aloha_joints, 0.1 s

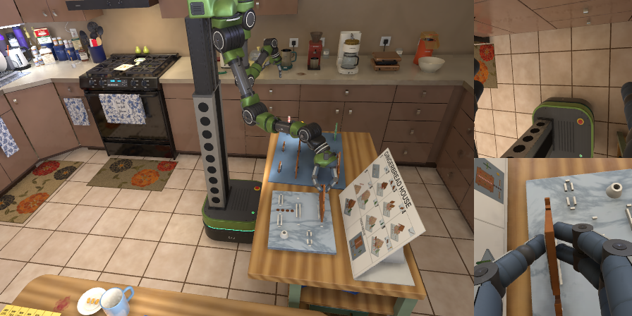R joints 42 22 80 -3 -45 122, 528 -735 144, -5 -74 -67, -100 4 4, 2, tips 0 -12 145, 12 8 146, -12 8 146. L joints 60 -7 132 14 -103 109, 230 545 159, -28 35 -89, 93 -13 -35, 126, tips 0 75 145, 12 -74 147, -12 -74 147. Torso joints 752. Base. Camera 388 -1669 942, -17 80 -57, 98 17 -6
[1.053, -0.121, 2.303, 0.249, -1.805, 1.898, 1.00, 0.000, 0.075, 0.145, 0.012, -0.074, 0.147, -0.012, -0.074, 0.147, 0.728, 0.386, 1.398, -0.059, -0.780, 2.133, 0.02, 0.000, -0.012, 0.145, 0.012, 0.008, 0.146, -0.012, 0.008, 0.146, 0.752, 0.000, 0.000, 0.000]

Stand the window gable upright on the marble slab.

[1.052, -0.121, 2.302, 0.248, -1.805, 1.898, 1.00, 0.000, 0.075, 0.145, 0.012, -0.074, 0.147, -0.012, -0.074, 0.147, 0.730, 0.386, 1.396, -0.056, -0.778, 2.130, 0.00, 0.000, -0.002, 0.141, 0.012, -0.001, 0.142, -0.012, -0.001, 0.142, 0.752, 0.000, 0.000, 0.000]
